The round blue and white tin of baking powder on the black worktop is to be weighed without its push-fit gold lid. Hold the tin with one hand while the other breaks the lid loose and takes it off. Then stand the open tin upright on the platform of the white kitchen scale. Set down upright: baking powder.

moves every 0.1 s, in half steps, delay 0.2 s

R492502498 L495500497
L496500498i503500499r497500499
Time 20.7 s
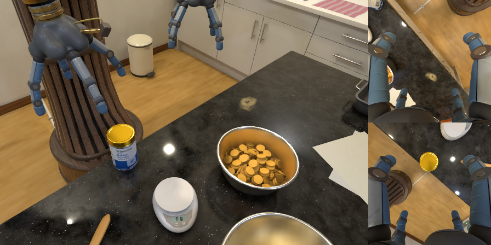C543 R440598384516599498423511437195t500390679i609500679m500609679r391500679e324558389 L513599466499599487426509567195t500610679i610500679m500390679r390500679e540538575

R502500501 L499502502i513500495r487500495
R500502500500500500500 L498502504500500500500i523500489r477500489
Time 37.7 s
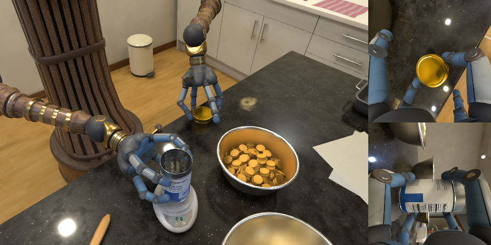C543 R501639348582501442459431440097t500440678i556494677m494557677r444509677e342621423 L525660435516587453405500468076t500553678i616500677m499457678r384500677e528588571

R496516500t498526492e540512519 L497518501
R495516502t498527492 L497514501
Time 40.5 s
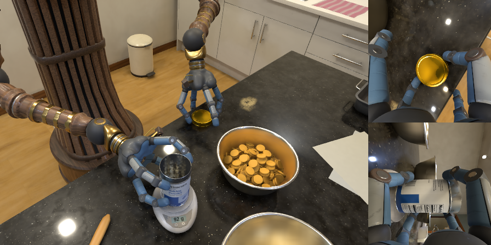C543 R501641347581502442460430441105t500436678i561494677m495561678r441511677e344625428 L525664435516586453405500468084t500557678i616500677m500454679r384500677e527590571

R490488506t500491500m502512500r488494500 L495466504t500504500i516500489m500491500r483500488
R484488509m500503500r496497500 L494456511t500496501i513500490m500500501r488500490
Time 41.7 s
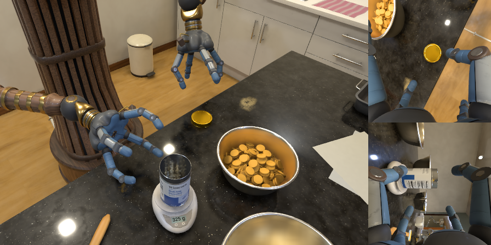C543 R479633363581502442460429442143t500419679i580500679m500581679r419501679e317624429 L520634450517586452405500468110t500565679i646500657m500435679r354500657e533576584

R464494521e487490495
R480498512e503490486 L496502498
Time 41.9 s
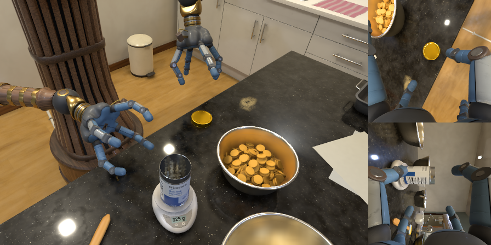C543 R470631369581502442460429441143t500419679i580500679m500581679r419500679e310624433 L519631453516586452405500468110t500565679i646500657m500435679r354500657e534574586

R491500504e516498486
Re522500489
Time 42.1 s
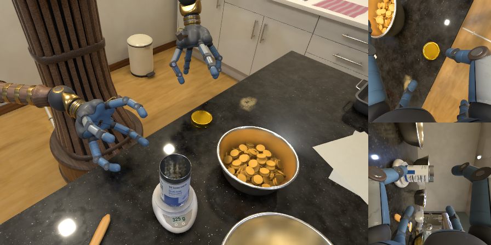C543 R468630371581502442460429442143t500419679i580500679m500581679r419501679e305623434 L519631453516586452405500468110t500565679i646500657m500435679r354500657e534574586

hold
hold
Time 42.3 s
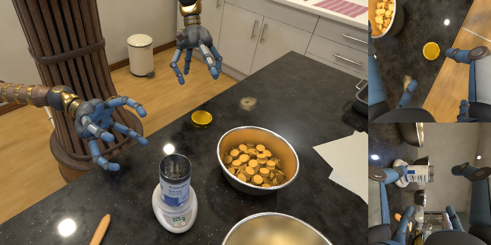C543 R467630372581502442460429441143t500419679i580500679m500581679r419501679e304623433 L519631453516586453405500468110t500565679i646500657m500435679r354500657e534574586

hold
hold
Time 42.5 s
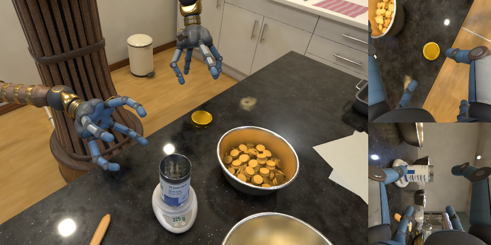C543 R467630371581502442460429442143t500419679i580500679m500581679r419501679e304623434 L519631453516587453405500468110t500565679i646500657m500435679r354500657e534574586

L496500503
R497502501
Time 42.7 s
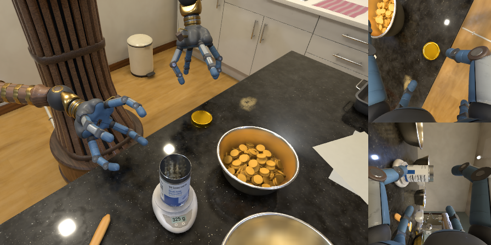C543 R467630371581502442460429442143t500419679i580500679m500581679r419501679e304623434 L519631453516586452405500468110t500565679i646500657m500435679r354500657e534574586

hold
hold
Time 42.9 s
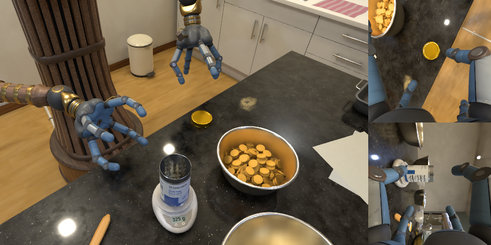C543 R467630372582502442460429442143t500419679i580500679m500581679r419501679e304623434 L519631453516586453405500468110t500565679i646500657m500435679r354500657e534574586

L496500500
hold
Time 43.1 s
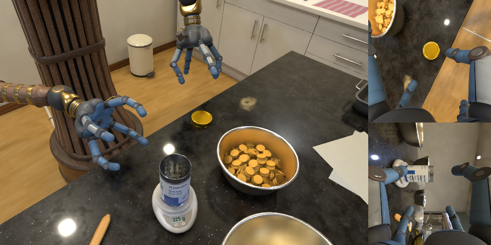C543 R467630372582502442460429442143t500419679i580500679m500581679r419501679e304623434 L519631453516586453405500468110t500565679i646500657m500435679r354500657e534574587

hold
hold
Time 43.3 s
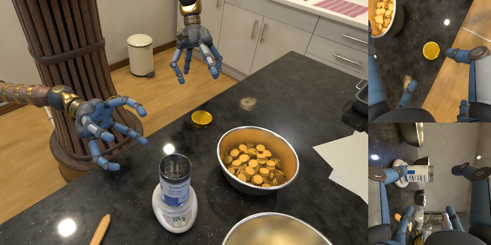C543 R467630372581502442460429442143t500419679i580500679m500581679r419501679e304623434 L519631453516586453405500468110t500565679i646500657m500435679r354500657e534574586

hold
hold
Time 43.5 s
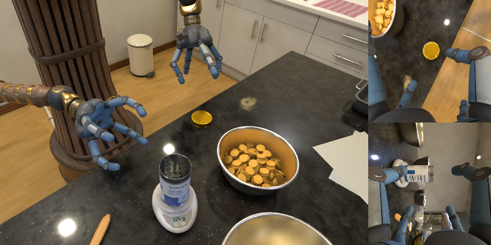C543 R467630372581502442460429442143t500419679i580500679m500581679r419501679e304623434 L519631453516586453405500468110t500565679i646500657m500435679r354500657e534574586

hold
hold
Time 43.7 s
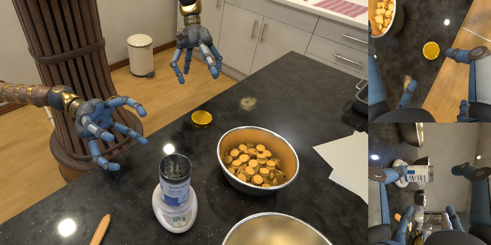C543 R467630372581502442460429442143t500419679i580500679m500581679r419501679e304623434 L519631453516586453405500468110t500565679i646500657m500435679r354500657e534574586

hold
hold
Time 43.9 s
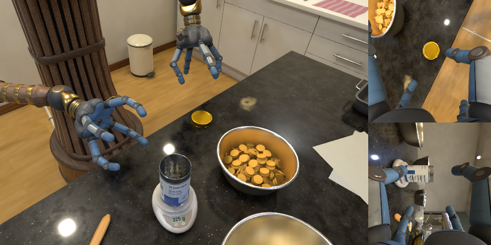C543 R467630372581502442460429442143t500419679i580500679m500581679r419501679e304623434 L519631453516586453405500468110t500565679i646500657m500435679r354500657e534574586

hold
hold
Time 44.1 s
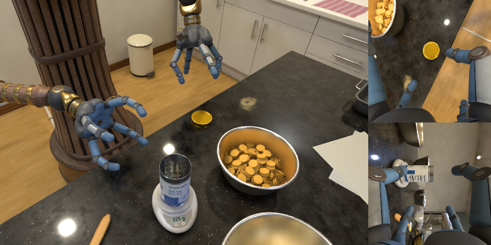C543 R467630372581502442460429442143t500419679i580500679m500581679r419501679e304623434 L519631453516586453405500468110t500565679i646500657m500435679r354500657e534574586

hold
hold
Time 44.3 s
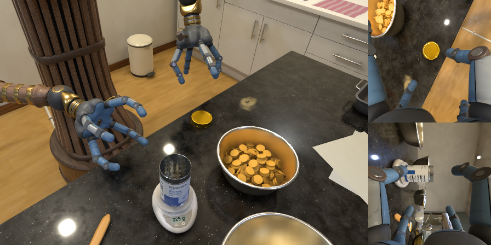C543 R467630372581502442460429442143t500419679i580500679m500581679r419501679e304623434 L519631453516586453405500468110t500565679i646500657m500435679r354500657e534574586

done
